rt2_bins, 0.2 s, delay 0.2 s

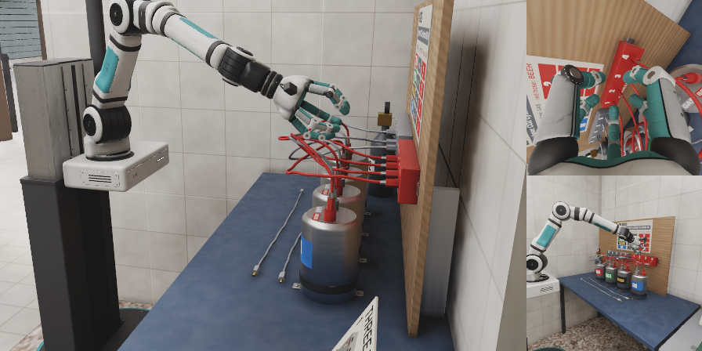R 777 -262 422, 90 3 -44, -37 59 -72, 53, tips 0 -35 146, 33 -11 146, 21 28 146, -21 28 146, -32 -10 146. Base. Camera 867 -1380 635, -21 93 -29, 97 23 0

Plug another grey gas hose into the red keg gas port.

0 106 159 130 168 129 103 168 128 128 128 128 128 128 128 128 128 128 128 128 128 128 128 128 128 128
